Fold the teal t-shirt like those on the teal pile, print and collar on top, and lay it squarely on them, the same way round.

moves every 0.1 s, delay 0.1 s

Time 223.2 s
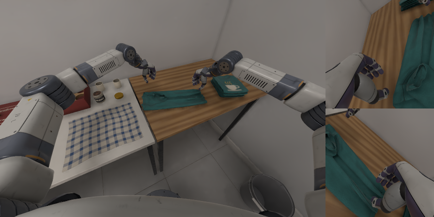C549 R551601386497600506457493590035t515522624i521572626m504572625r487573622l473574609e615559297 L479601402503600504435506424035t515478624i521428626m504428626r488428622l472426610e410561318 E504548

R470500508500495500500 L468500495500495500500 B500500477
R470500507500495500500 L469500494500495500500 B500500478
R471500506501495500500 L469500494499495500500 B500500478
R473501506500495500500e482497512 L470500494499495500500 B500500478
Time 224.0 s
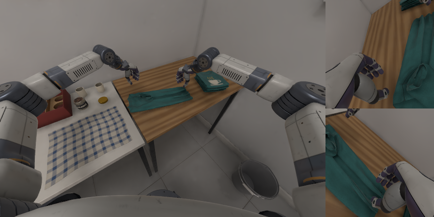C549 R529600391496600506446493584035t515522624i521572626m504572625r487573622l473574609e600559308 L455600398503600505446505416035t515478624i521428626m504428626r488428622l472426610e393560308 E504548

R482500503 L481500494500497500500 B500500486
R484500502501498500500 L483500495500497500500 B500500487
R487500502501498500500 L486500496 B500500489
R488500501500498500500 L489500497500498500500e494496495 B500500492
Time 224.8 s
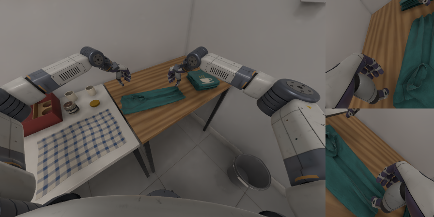C549 R517601392496600506440493580035t515522624i521572626m504572625r487573622l473574609e592560312 L443600394503600505451506413035t515478624i521428626m504428626r488428622l472426610e386560302 E504548

hold
R500500500
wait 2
Rt500501500i500499500m500499500r500499500l500499500 L504502496500503500500t500499500i500501500m500501500r500501500l500501500
L508504492500507500500
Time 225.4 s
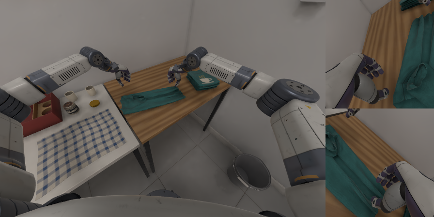C549 R517601392496600506440493580035t515522624i521572626m504572625r487573622l473574609e592560312 L443600394503600505451506413035t515478624i521428626m504428626r488428622l472426610e386560302 E504548

L513507487499510501500
L516509484499513501500
L520512481499515501500
L521515479499516500500
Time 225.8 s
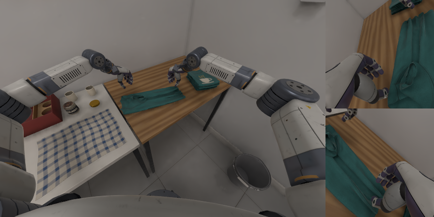C549 R517601392496600506440493580033t515523624i521571626m504571625r487572622l472573609e592560312 L448603389502600504441504420034t515477624i521429626m504429626r488428622l472427610e385561301 E504548

L522518477499517500500
L522519476499518500500
L522521476500517500500
L521522478500516500500
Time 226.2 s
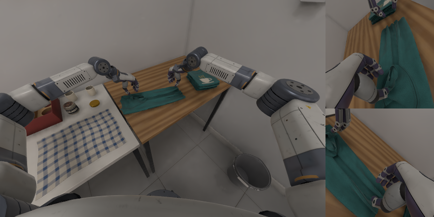C549 R517601392496600506440493580033t515523624i521571626m504571625r487572622l472573609e592560312 L456610381502600502424503435034t515477624i521429626m504429626r488428622l472427610e385565301 E504548

L517524483500514500500
L512525489500511500500e504509502
R498500496500499500500 L506524494500507499500e503509501
R495500491500498500500 L503523498499504499500e503508501
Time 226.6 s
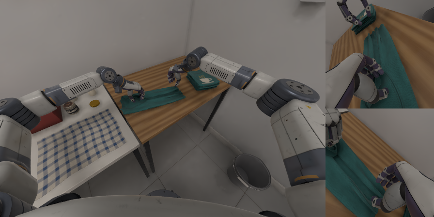C549 R517601392496600506440493580033t515523624i521571626m504571625r487572622l472573609e592560312 L463619374503600502413503451034t515477624i521429626m504429626r488428622l472427610e387569301 E504548

R493500485500496500500 L500515504500502500500
R491500483499496500500 L497507510500501500500
R489500481499495500500 L495502515
R487500479499495500500 L494501519
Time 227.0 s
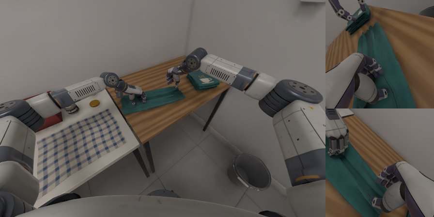C549 R515601387496600506437493577033t515523624i521571626m504571625r487572622l472573609e593560311 L463625375503600502411504455034t515477624i521429626m504429626r488428622l472427610e388572302 E504548

R484500478500494500500 L493500521
R482500477499494500500 L493500521
R479500476499494499500 L494499520
R477500476499494499500 L495499518
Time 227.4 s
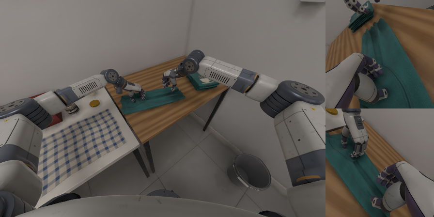C549 R509601379496600505431494572033t515523624i521571626m504571625r487572622l472573609e594560311 L461625382504600501411504455034t515477624i521429626m504429626r488428622l472427610e392573305 E504548

R474500477500493500500e492496504 L496496512
R472500477499493500500 L496493506
R468501478499494500500 L497489504
R466503479499494499500 L496488504500499500500
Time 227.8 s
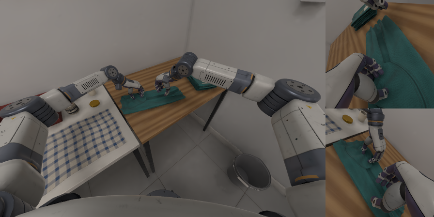C549 R499601369496600504425495566033t515523624i521571626m504571625r487572622l472573609e591559312 L459624388503600501411504455034t515477624i521429626m504429626r488428622l472427610e395573308 E504548

R463505482500494499500 L495487506500498500500
R462506483500494499500 L494486507
R460507485499495500500 L491485507500499500500
R461508487499496500500 L488486505500499500500
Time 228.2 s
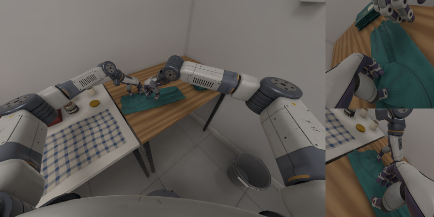C549 R485602362497600503420496559033t515523624i521571626m504571625r487572622l472573609e582560315 L457619390503600502412504453034t515477624i521429626m504429626r488428622l472427610e395571308 E504548

R463508490500496500500e471502506 L483487504500498500500
R465508492500497500500e471501505 L481489502500498500500
R466509495500497500500e470503504 L480492501500498500500
R467510498e469505503 L480495500500498501500
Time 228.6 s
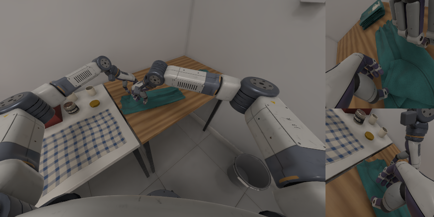C549 R470606357497600502416497555033t515523624i521571626m504571625r487572622l472573609e570561318 L451614391504600502413504452034t515477624i521429626m504429626r488428622l472427610e394569308 E504548

R469511503500498500500e468506502 L481498501500498500500
R470511505e471505500 L483500500500498500500
R473511506501499500500 L485502498500498500500e492496494
R476510506 L487502498e493497494
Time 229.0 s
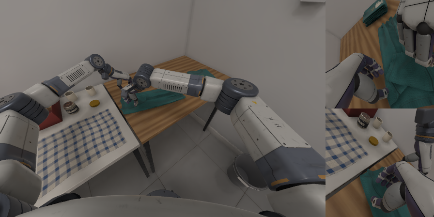C549 R457610358498600501415497553033t515523624i521571626m504571625r487572622l472573609e558563319 L444612392503600502414504449034t515477624i521429626m504429626r488428622l472427610e391568305 E504548

R481508506 L488502498500499500500
R485507505500499501500 L491503499500499500500
R491504504
hold
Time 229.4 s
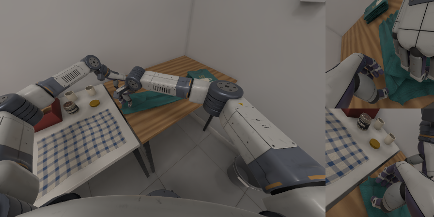C549 R449613360497600502414497552033t515523624i521571626m504571625r487572622l472573609e549565318 L439613391503600502415504448034t515477624i521429626m504429626r488428622l472427610e388567303 E504548

R499500500 L500500500
hold
hold
R500504500 L501504500500501500500t500501500i500499500m500499500r500499500l501498499
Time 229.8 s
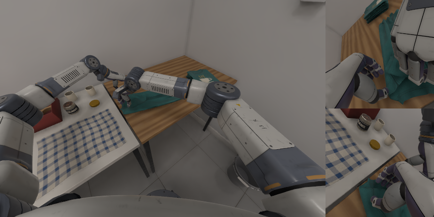C549 R448613360497600502414496551033t515523624i521571626m504571625r487572622l472573609e547565318 L439613391503600502415504448034t515477624i521429626m504429626r488428622l472427610e388567303 E504548

R501508500t500499500 L502508500500502500500t500503500i500497500m500498500r500497500l501497500
R501511500 L503511501500504500500l500497500
R500513500 L504513502500505500500t500503500i500497500m500497500r500497500l500497500
R500514500 L505514502500505500500
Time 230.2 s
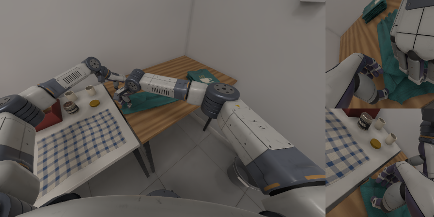C549 R448616360497600502414496551034t515522624i521571626m504571625r487572622l472573609e548567318 L439616391503600502413504450038t515480624i521427626m504427626r488426622l473424609e389568304 E504548

R500515501i500501500m500501500l500501500 L504515502500505501500t500502500i500498500m500497500r500498500l500498500
R501516501500499500500 L504515501500505501500t500502500
R500516500 L504515502500506500500t500503500i500497500m500498500r500498500l500498500
R500515500 L504515502500506500500i500498500r500498500
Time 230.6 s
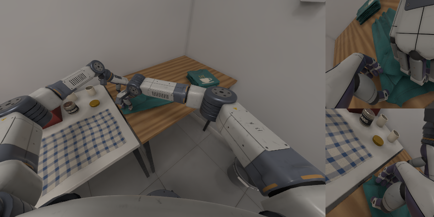C549 R448622360497600502414496551035t515522624i521572626m504572625r487572622l472574609e547570317 L441622392502600502410503456043t515482624i521425626m504424626r488424622l472422609e392571306 E504548

R500514500r500501500 L504514501500505500500t500503500i500497500m500498500r500497500l500497500
R501512500 L503513501500504500500l500498500
R501510500 L503510501500503500500
hold
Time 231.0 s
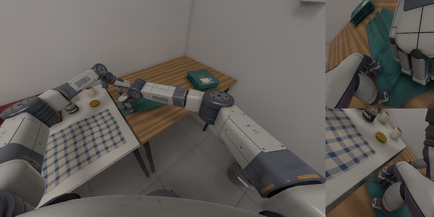C549 R448627360497600502414496551035t515522624i521572626m504572625r487572622l472574609e547573316 L442627392503600501407503463048t515485624i521422626m504422626r487421622l472419609e396574308 E504548

Ri500499500r500496500l500497500 L501504500499501501500t500498500i500501500m500501500r500506500l500505500
Rt501505500i500496500m500498500r500493500l500494500 L501504501t501492499i500503499m500502499r500507500l500507500
R500503501t501511498i500493498m500496499 L502504501t501486498i500506499m500504499
Rt502517496i499491498m500495499l500496500 L502504501t501481497i500509499m500505499r500503500l500503500
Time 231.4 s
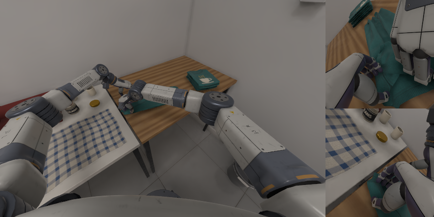C549 R448628361497600502414496551034t515523624i521571626m504572625r487569622l472572609e547574317 L443628393503600501407503464046t515484624i521423625m504423625r487425622l472423609e397575309 E504548

Rt501516496i499491498m500494499r500498500l500497500 L502503501t501484497i500509499m500505499r500503500l500502500
R500502500t501511497r500498500 L501503501t501488497i500509499m500506499r500504500l500504500
Rt500506499i500495499m500496500r500497500l500497500 L501503501t501492498i500508499m500506500r500505500l500505500
Rt500505499i500496499m500496500r500496500l500496500 L501503501t500494499i500507499m500505500r500505500l500505500
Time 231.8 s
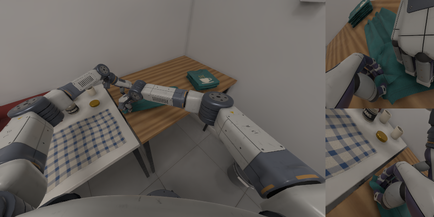C549 R448628361497600502414496551009t516540620i520561624m504566624r487565622l472567609e547574316 L444628393503600501407503465020t516465621i521431624m504429624r488430622l472427609e398575309 E504548

Ri500496499 L501503501t500495499i500506499m500504500r500504500l500504500
Rt501505499i500495499m500496500r500497500l500497500 L501503501t500495499i499506499m500504499r500504500l500504500
Rl500498500 L501503501t500495499m500504500r500504500l500504500
Rt501505498i500495499m501496499r500497500l500498500 L501503501t500495499i500505500m500504500
